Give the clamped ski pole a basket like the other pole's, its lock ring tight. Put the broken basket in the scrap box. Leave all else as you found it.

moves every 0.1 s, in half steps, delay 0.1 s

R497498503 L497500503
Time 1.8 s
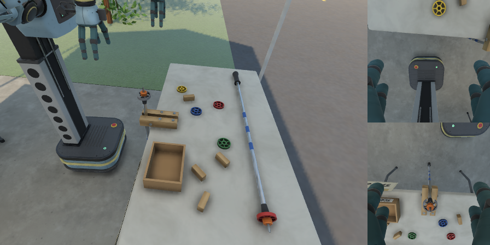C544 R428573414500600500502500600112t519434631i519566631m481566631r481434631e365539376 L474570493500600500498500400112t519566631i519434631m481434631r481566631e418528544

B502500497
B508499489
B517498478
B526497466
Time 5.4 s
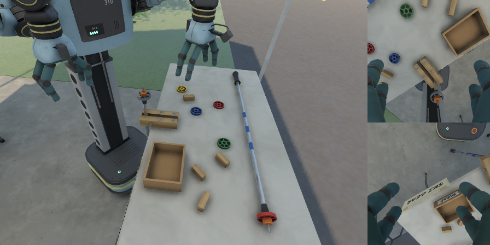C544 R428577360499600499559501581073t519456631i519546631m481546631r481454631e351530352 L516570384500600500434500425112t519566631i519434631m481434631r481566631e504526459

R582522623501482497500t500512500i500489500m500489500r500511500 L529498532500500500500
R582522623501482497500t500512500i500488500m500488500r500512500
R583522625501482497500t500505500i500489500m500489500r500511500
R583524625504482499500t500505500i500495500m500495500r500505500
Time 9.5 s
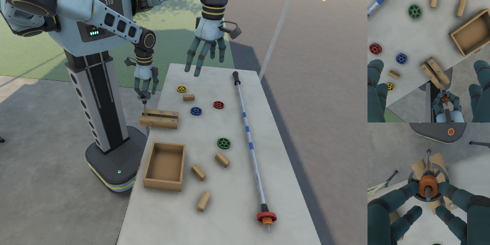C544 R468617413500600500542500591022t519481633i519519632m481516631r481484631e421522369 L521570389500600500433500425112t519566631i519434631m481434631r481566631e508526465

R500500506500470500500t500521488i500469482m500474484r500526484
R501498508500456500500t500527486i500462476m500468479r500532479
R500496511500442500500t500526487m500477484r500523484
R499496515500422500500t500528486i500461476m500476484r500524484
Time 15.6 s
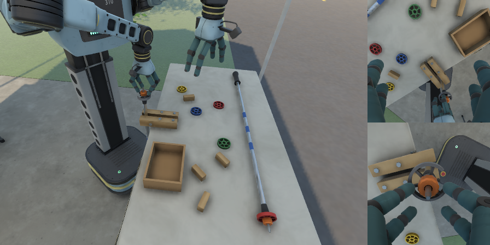C544 R466617419500600500409500542035t518475631i519526631m481525631r481475630e422529366 L521570390500600500433500425112t519566631i519434631m481434631r481566631e508526465

R510500488500608500500
R504500492500564500500
hold
R498498501
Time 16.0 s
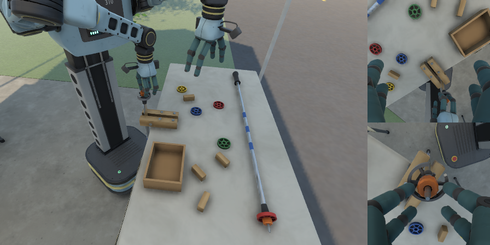C544 R468618417500600500454500589035t518475631i519526631m481525631r481475630e423527367 L521570390500600500433500425112t519566631i519434631m481434631r481566631e508526465

hold
hold
R498498501499498498500t500505500i500494500m500495500r500505500
R498500501499496498500t500511500i500488500m500489500r500511500
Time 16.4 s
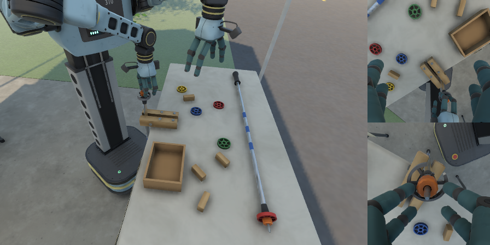C544 R468617417500600500457500590033t518476631i519525631m481525631r481476630e423527367 L521570390500600500433500425112t519566631i519434631m481434631r481566631e508526465

R498500501500494500500t500511500i500488500
R497500503500488500500t500503500i500498500m500498500r500502500
R496500506500474500500t500506497i500490496m500492497r500508497
R493500509500452500500t500517491i500474486m500478488r500521488
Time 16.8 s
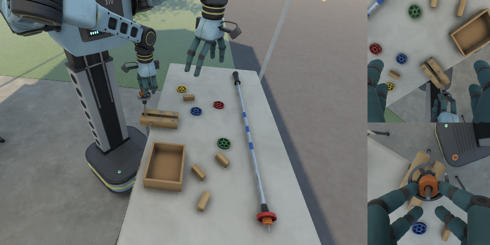C544 R468617417500600500454500589023t518480632i519520632m481517631r481484631e423527367 L521570390500600500433500425112t519566631i519434631m481434631r481566631e508526465

R489500511500418500500t500526486i500462476m500466478r500534478
R483498513500386500500m500473482r500527482
R479498512500364500500t500528487i500461476m500476485r500524485
R476498511500354500500m500477485r500523485e493512488
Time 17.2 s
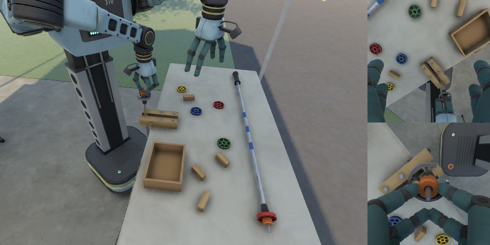C544 R467618418500600500420500559019t518482630i519517630m481505625r481495625e423529366 L521570390500600500433500425112t519566631i519434631m481434631r481566631e508526465

R475498507500350500500e491508486
R473498502500348500500
R475498496500348500500
R476498492500348500500
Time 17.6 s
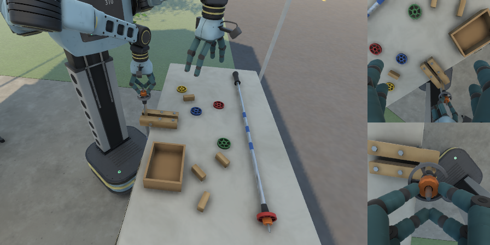C544 R463618419500600500402500482019t518482630i519518631m481505626r481495625e421530364 L521570390500600500433500425112t519566631i519434631m481434631r481566631e508526465

R478498487500348500500
R481498484500348500500
R486498480500348500500e480508480
R490498478500348500500
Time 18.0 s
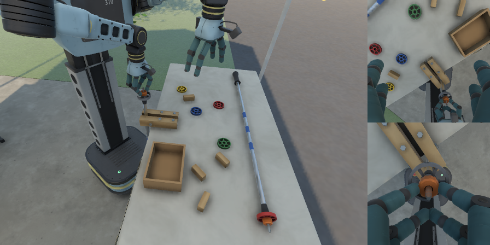C544 R460617417500600500446500416019t518482630i519518631m481505626r481495625e419533361 L521570390500600500433500425112t519566631i519434631m481434631r481566631e508526465

R496498478500348500500
R500498477499348498500
R505498479500346500500
R509498479500346500500e490510491
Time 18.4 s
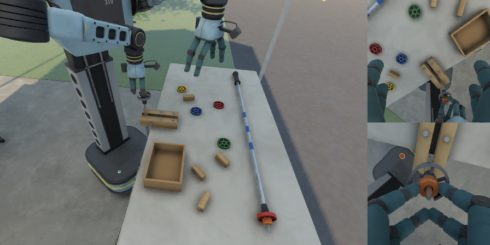C544 R460617413500600500526500403019t518483630i519518631m481505626r481495625e416534358 L521570390500600500433500425112t519566631i519434631m481434631r481566631e508525465

R515498484500346500500e496508495
R519498487500348500500
R521498492500348500500
R522498496500348500500
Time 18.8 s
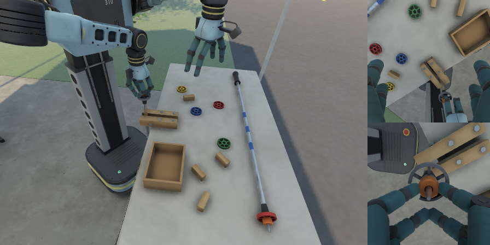C544 R462617410500600500589500454019t518483630i519518631m481505626r481495625e415536357 L521570389500600500433500425112t519566631i519434631m481434631r481566631e508526465

R522498502500348500500
R521498505500354500500
R515498507500392500500e511506507
hold
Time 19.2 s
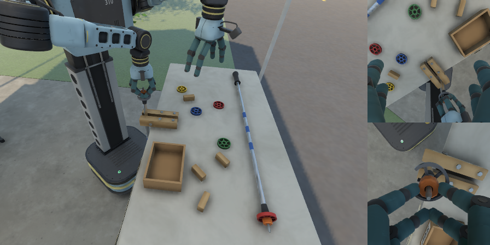C544 R466617410500600500592500539019t518483630i519518631m481505626r481495625e416539358 L521570389500600500433500425112t519566631i519434631m481434631r481566631e508525465

hold
hold
Rt501526487i500460474
hold
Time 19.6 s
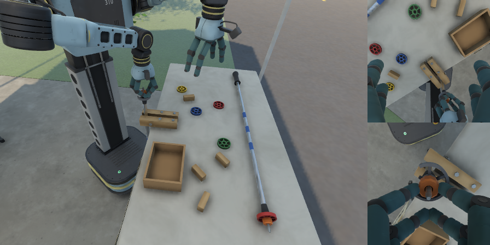C544 R467617410500600500587500549019t518483630i519518631m481505626r481495625e417538358 L521570389500600500433500425112t519566631i519434631m481434631r481566631e508526465

Rt500520491i500468483m500482489r500518489
R497498503500502500500t500507498i500488496m500494497r500506497
R496498501500508500500t499499500i500501500m500501500r500499500
R494498500500522500500t500497500i500503500m500503500r500497500
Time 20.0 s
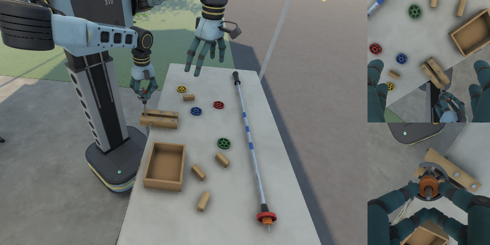C544 R467617410500600500588500548021t518482630i519518631m481506626r481494626e417538358 L521570389500600500433500425112t519566631i519434631m481434631r481566631e508526465

R491498499500544500500t500496500i500505500m500505500r500495500
R487498499500578500500t500493500i500506500m500512503r500488503
R480500499500612500500m500514504r500486504
R477500500500636500500t500497500i500503500m500513504r500487504e490488495
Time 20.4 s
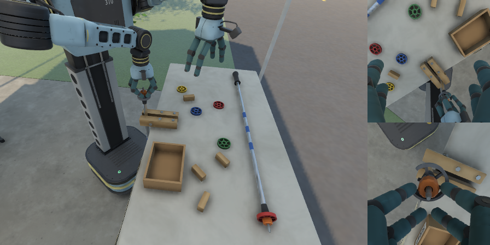C544 R465617410500600500599500515034t518475631i519525631m481516628r481485628e416538357 L521570390500600500434500425112t519566631i519434631m481434631r481566631e508526465

R476500505500650500500i500501500r500491503e490486495
R476498509500654500500m500505502e494484500
R478498515500656500500m500503501r500497501
R481500518500654500500
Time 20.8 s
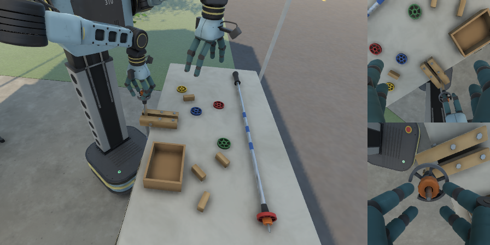C544 R462617411500600500585500447036t518474631i519526631m481524631r481476631e415536357 L521570390500600500434500425112t519566631i519434631m481434631r481566631e508526465

R484500521500654500500
R489500523500656500500m500501500r500499500
R493498526500656500500e517488517
R499498526500656500500e517484517
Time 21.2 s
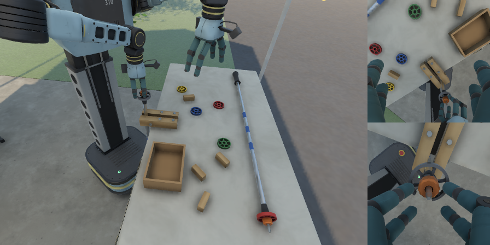C544 R460617414500600500516500401036t518474631i519526631m481525631r481475631e415535358 L521570390500600500433500425112t519566631i519434631m481434631r481566631e508526465

R503498526500654500500
R510500522500654500500
R514500520500656500500
R516500515500656500500
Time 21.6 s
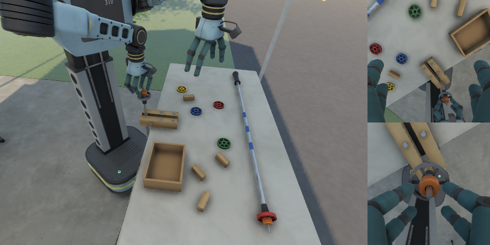C544 R461617418500600500437500422036t518474631i519526631m481525631r481475631e418532361 L521570390500600500433500425112t519566631i519434631m481434631r481566631e508526465

R519500512500656500500e519488523
R522500507500654500500
R522498502500654500500
R523498498499654498500
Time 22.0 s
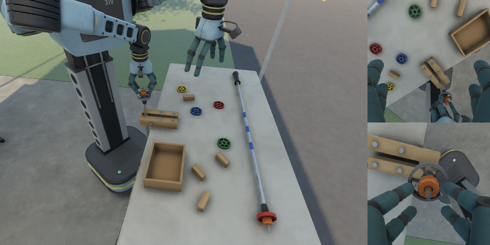C544 R464617419500600500400500495036t518474631i519526631m481525631r481475631e421531364 L521570390500600500433500425112t519566631i519434631m481434631r481566631e508526465

R521498492499656498500
R517500487500656500500
R514500486500648500500e502482510
R510498488500608500500
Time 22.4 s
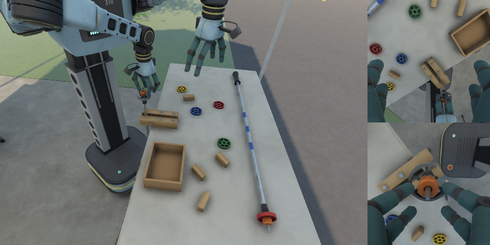C544 R467617418500600500430500572036t518474631i519526631m481525631r481475631e422529366 L521570390500600500433500425112t519566631i519434631m481434631r481566631e508526465

R504498494500562500500
R501498497
hold
hold
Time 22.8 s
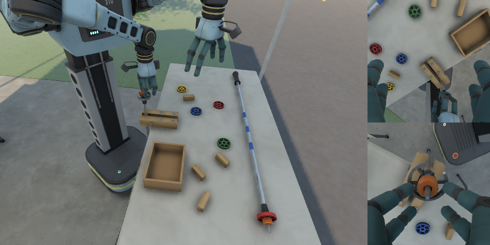C544 R469617417500600500461500592036t518474631i519526631m481525631r481475631e422526367 L521570390500600500433500425112t519566631i519434631m481434631r481566631e508526465

hold
Rt500505500i500494500m500494500r500506500
R498500501500498500500t500511500i500488500m500488500r500512500
R499500503500494500500t500511500i500488500m500488500r500512500
R497500503500488500500t500510500i500495500m500495500r500505500
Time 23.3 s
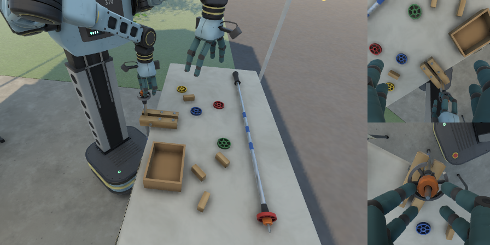C544 R469617416500600500460500592024t518480631i519520631m481519631r481481631e422527367 L521570390500600500433500425112t519566631i519434631m481434631r481566631e508526465

R496500506500474500500t500501500m500498500r500502500
R493500509500452500500t500511496i500481493m500486494r500514494
R490500512500418500500t500521490i500466482m500471484r500529484
R484500514500386500500t500529484i500458472m500464474r500536474
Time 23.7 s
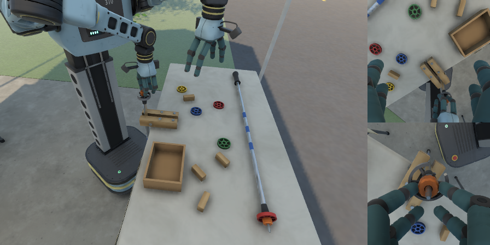C544 R468617417500600500450500586022t518481632i519519632m481513631r481487631e423527367 L521570389500600500433500425112t519566631i519434631m481434631r481566631e508526465

R480498514500364500500t500528485i500459473m500472479r500528479
R476498511500352500500t500528485i500458472m500472479r500528479
R475498507500348500500r500528480e490510485
R473498502500346500500
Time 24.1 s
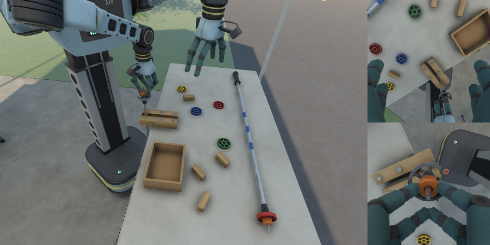C544 R466617419500600500407500537019t518482631i519518632m481505627r481495627e422530365 L521570390500600500433500425112t519566631i519434631m481434631r481566631e508526465

R473498497500346500500
R476498492500346500500
R478498487500346500500
R481498484500346500500
